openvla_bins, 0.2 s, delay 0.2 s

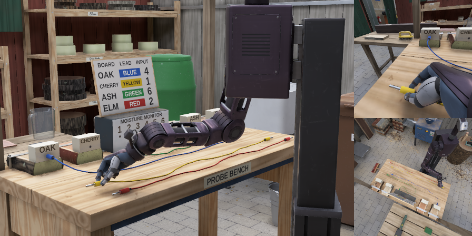R -217 182 1421, -44 82 -36, -70 -6 71, 2, tips 13 30 104, 13 51 105, 6 38 53, -9 35 47, -18 35 43. Base. Camera 478, 0 -98 -19

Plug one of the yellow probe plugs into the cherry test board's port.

128 118 147 100 156 133 0 129 129 127 128 127 127 128 128 128 128 128 128 128 128 128 128 128 128
